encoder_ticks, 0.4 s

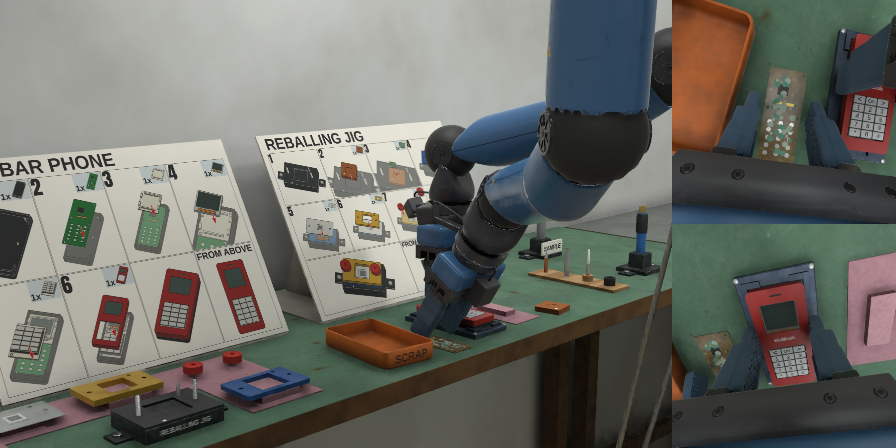R joints -26 25 49 -1 -75 -161, 515 -6 30, 0 -1 -100, 12 -99 1, 47. L joints -31 -4 81 -24 -53 -131, 462 68 24, 52 7 -85, 12 -99 0, 45. Torso joints 823. Base. Camera -501 931 406, 80 -58 -18, -59 -81 0
1752,2333,2610,2040,1199,221,47,1690,1999,2970,1772,1440,559,45,823,0,0,2048

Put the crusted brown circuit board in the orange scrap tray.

1752,2335,2603,2041,1205,221,61,1690,2004,2950,1767,1456,567,27,823,0,0,2048
